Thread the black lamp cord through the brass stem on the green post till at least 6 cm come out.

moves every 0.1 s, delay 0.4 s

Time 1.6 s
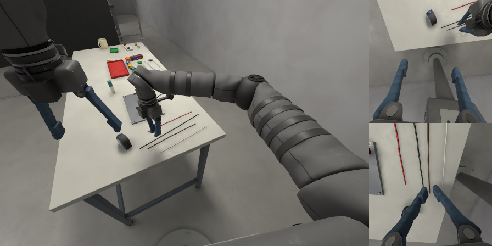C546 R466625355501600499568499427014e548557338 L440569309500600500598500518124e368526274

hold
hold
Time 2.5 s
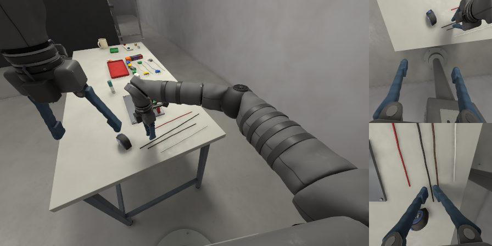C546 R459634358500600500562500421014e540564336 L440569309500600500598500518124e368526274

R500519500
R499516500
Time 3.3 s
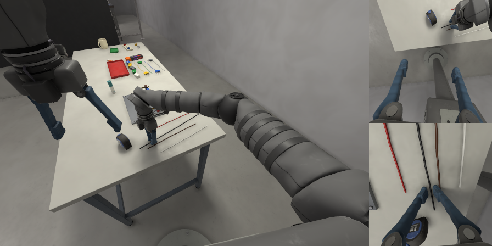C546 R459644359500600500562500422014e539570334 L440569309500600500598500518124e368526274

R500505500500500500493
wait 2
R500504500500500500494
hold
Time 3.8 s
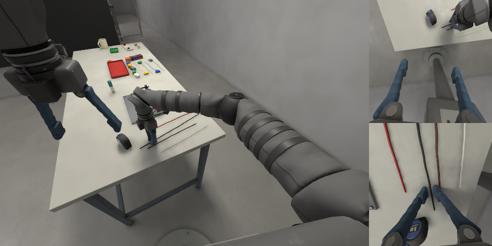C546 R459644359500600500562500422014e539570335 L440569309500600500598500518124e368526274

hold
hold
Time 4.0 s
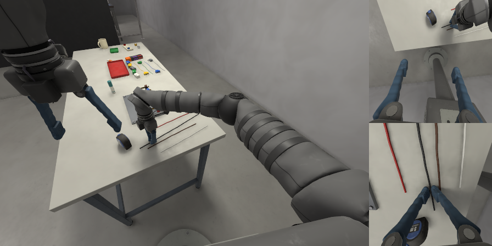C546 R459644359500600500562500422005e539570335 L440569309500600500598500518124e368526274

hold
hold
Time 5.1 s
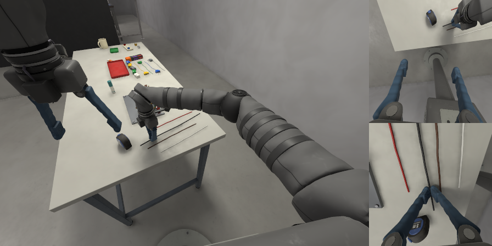C546 R461639361499600502562502422002e541567335 L440569309500600500598500518124e368526274

R523495571514505509500
R523498574514505509500e521513500
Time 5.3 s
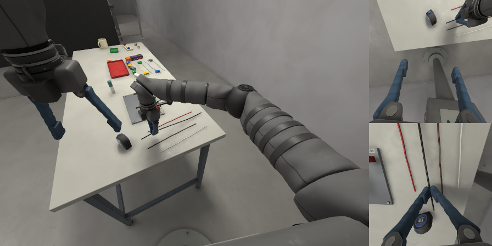C546 R462634364497600504561504421002e544563337 L440569309500600500598500518124e368526274

R524500575515505510500
R524500575515505509500
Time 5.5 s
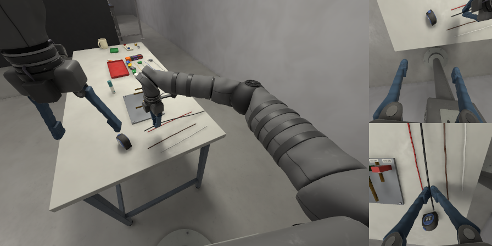C546 R466627374493599510559512420002e548561337 L440569309500600500598500518124e368526274

R524501575515506509500
R523501574515506509500
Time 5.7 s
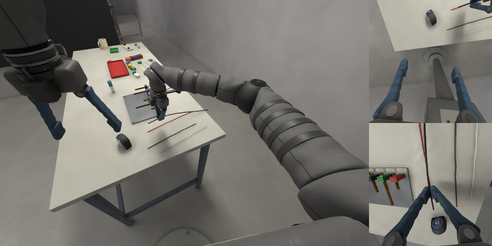C546 R469626385489598517556520419002e552561338 L440569309500600500598500518124e368526274

R519503570515506509500
R513506564514505509500
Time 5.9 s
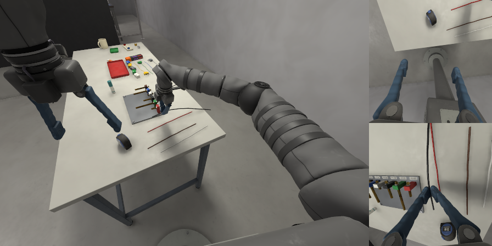C546 R473625396485596524553529420002e554563338 L440569309500600500598500518124e368526274

R503510551512504507500
R495514537509503505500
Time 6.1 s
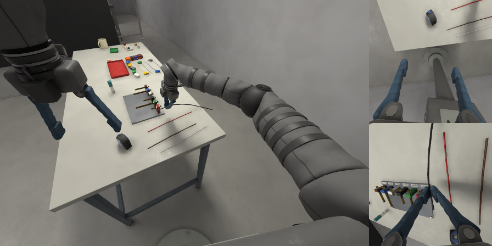C546 R476625405482594530550535421002e556565338 L440569309500600500598500518124e368526274

R487517524506502503500
R483517516
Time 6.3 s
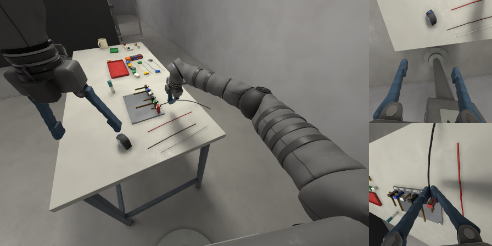C546 R480626420478589539544545422002e556567337 L440569309500600500598500518124e368526274

R486513509503501501500
R491508504
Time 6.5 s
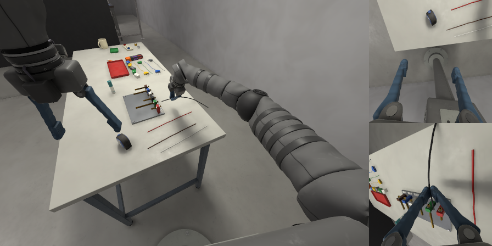C546 R481627429475586545540552424002e553569337 L440569309500600500598500518124e368526274

hold
hold
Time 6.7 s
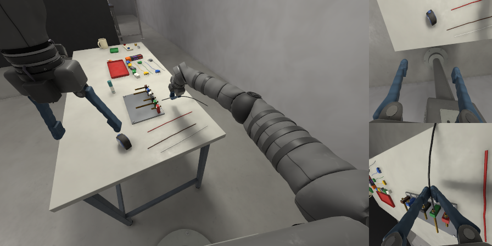C546 R480629434473583549538555426002e548571336 L440569309500600500598500518124e368526274

hold
hold
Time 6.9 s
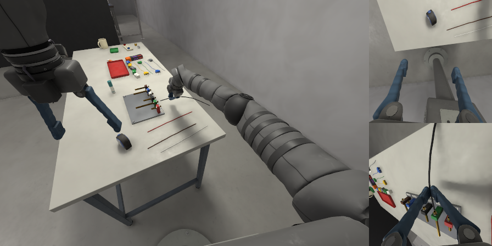C546 R477632435473583550537556426002e543572335 L440569309500600500598500518124e368526274

hold
hold
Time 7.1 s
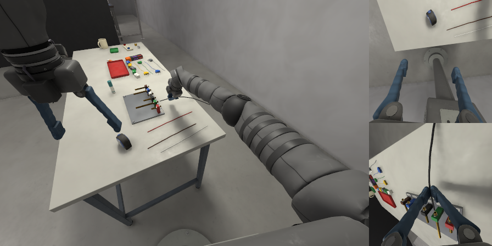C546 R477632436473582551537557427002e542572335 L440569309500600500598500518124e368526274

R498500498
R496500497
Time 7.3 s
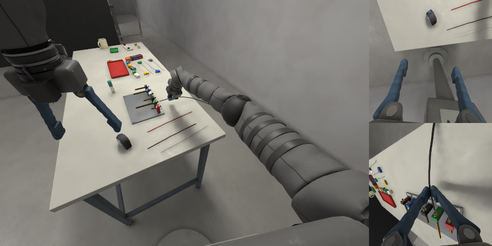C546 R476632436473582551537558427002e542572335 L440569309500600500598500518124e368526274

R494500496
R492500495
R489500494
R487500493
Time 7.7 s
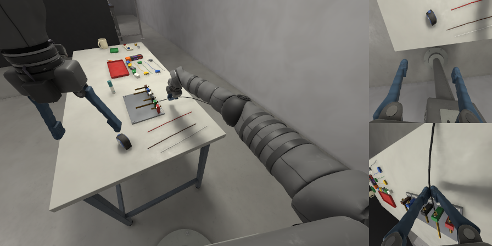C546 R476632436473582551537558427002e542572335 L440569309500600500598500518124e368526274

R483500491
R479500489500500499500
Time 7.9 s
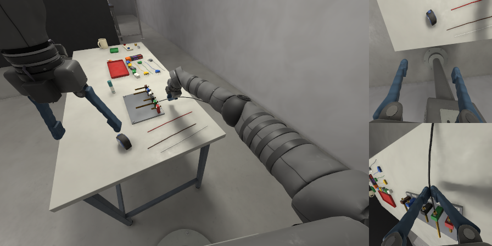C546 R475632435473582551537558427002e542572335 L440569309500600500598500518124e368526274

R476500488
R477500489
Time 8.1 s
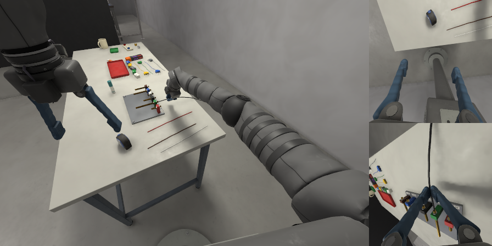C546 R474632434473582551537558427002e542572335 L440569309500600500598500518124e368526274

R483501492
hold
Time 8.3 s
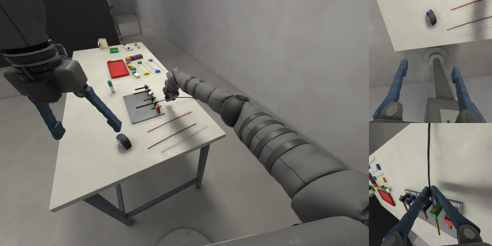C546 R472632433473582551537558427002e541572334 L440569309500600500598500518124e368526274

R496500498
hold
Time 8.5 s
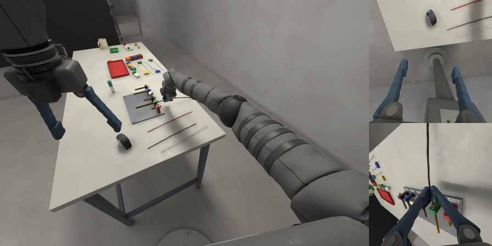C546 R468632431474582551537557427002e539572334 L440569309500600500598500518124e368526274

hold
hold
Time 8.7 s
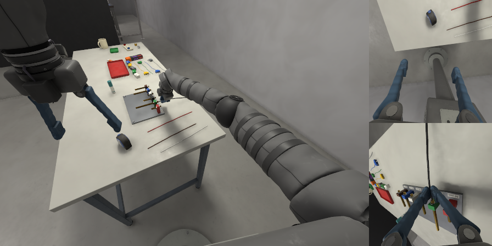C546 R465632430474582551537557427002e536572333 L440569309500600500598500518124e368526274

hold
hold
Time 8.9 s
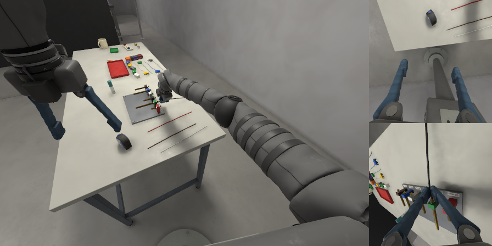C546 R464633429474582551537557427002e536572333 L440569309500600500598500518124e368526274

R500500500500500500512
hold
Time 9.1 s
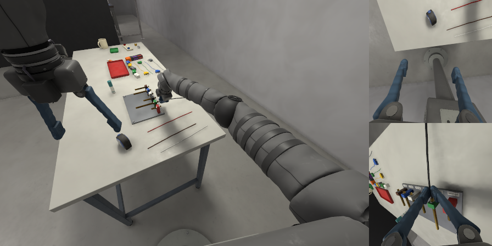C546 R464632429474582551537557427002e536572333 L440569309500600500598500518124e368526274

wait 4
R501500500
R508501503500500502500
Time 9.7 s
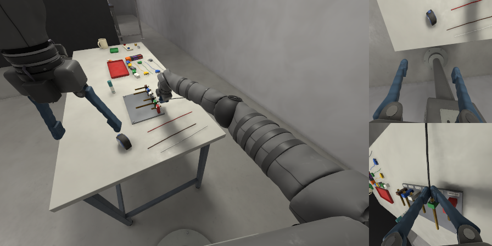C546 R464632429474582551537557427002e536572333 L440569309500600500598500518124e368526274

R518503508501500505500
R532506514501501508500
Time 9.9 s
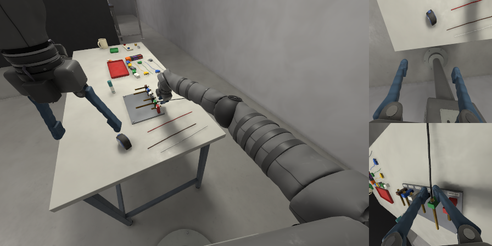C546 R464632429474582551537557427014e536572333 L440569309500600500598500518124e368526274

R542507518501501511500e546520503
R544507519501501512500
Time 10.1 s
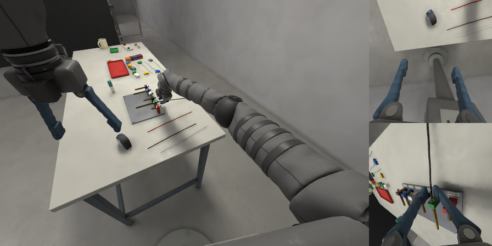C546 R464632429474582551537557427014e536572333 L440569309500600500598500518124e368526274

R541506518501501511500
R529504513501501508500
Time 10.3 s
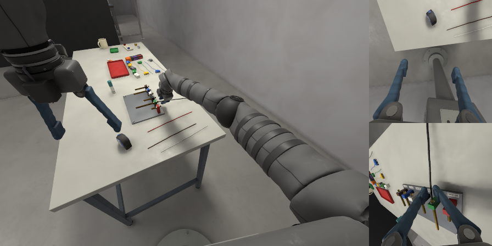C546 R465633429473582551537558427014e538573334 L440569309500600500598500518124e368526274

hold
hold
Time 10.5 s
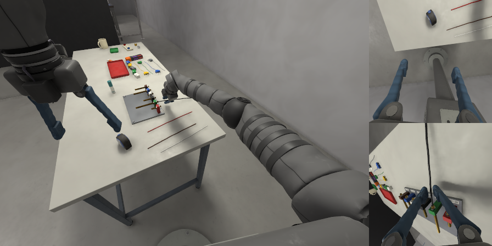C546 R471634432469580552533560427014e545575335 L440569309500600500598500518124e368526274

hold
hold
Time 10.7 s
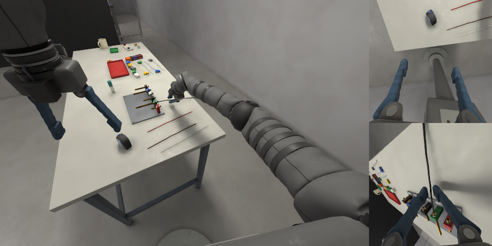C546 R478635435464577552528562427014e551578335 L440569309500600500598500518124e368526274

hold
R498504502500500501500
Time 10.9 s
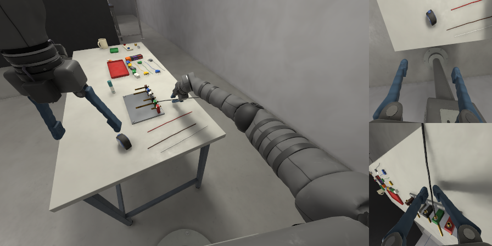C546 R482635437462576553526563427014e554580334 L440569309500600500598500518124e368526274

R496508504499500502486
R496508504
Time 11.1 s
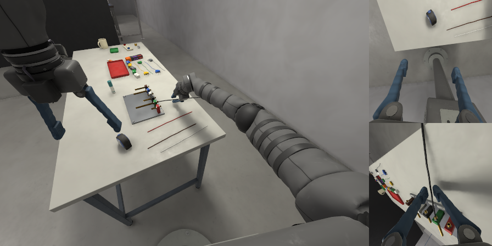C546 R482635437461576553526564427014e555580334 L440569309500600500598500518124e368526274

R497506503499500502500
hold
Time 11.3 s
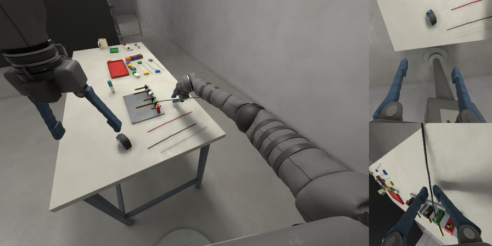C546 R482635437461576553525564427014e555580334 L440569309500600500598500518124e368526274

R500501500
hold
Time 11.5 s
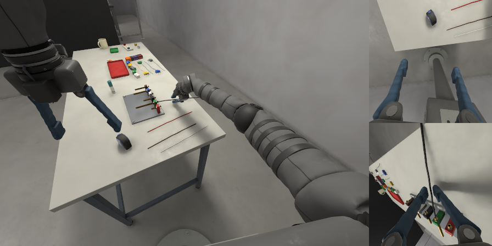C546 R482637438460575552525564427014e554580334 L440569309500600500598500518124e368526274

hold
hold
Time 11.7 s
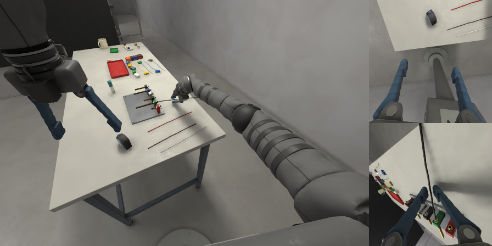C546 R481638438460575552524564427012e552580334 L440569309500600500598500518124e368526274

hold
hold
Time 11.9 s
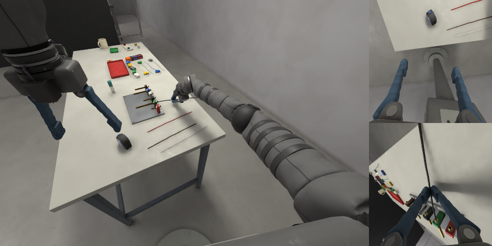C546 R481638438459575552524564427004e551580334 L440569309500600500598500518124e368526274

R495497498500500496500
R489494495500499492500
R480491491500499488500
R474489487500499486500
R470490485499499487500
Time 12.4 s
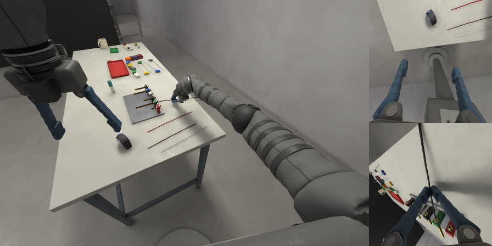C546 R481638438459575552524564427004e552580334 L440569309500600500598500518124e368526274

R468491484499499489500
R468495484
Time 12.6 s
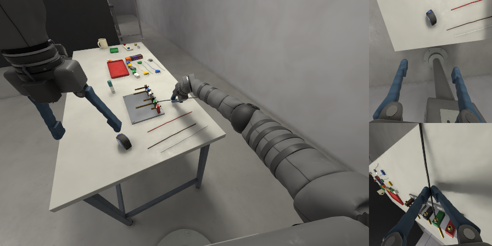C546 R480637438461576552526563427004e550579334 L440569309500600500598500518124e368526274

R471497485
R479499489
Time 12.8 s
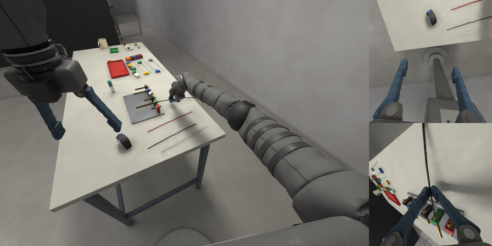C546 R476636436467579552531561427004e546577334 L440569309500600500598500518124e368526274

hold
hold
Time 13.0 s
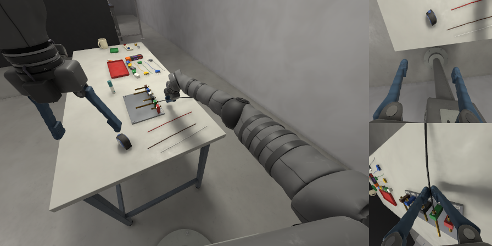C546 R471634434472581551535559427004e540574334 L440569309500600500598500518124e368526274

hold
hold
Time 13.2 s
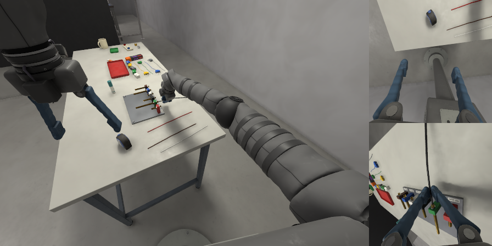C546 R467634431474582551537557427004e536573333 L440569309500600500598500518124e368526274

hold
hold
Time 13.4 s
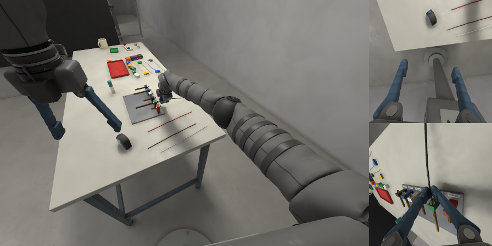C546 R464634430474582551537557427004e534572333 L440569309500600500598500518124e368526274

hold
hold
R500500500500500500510
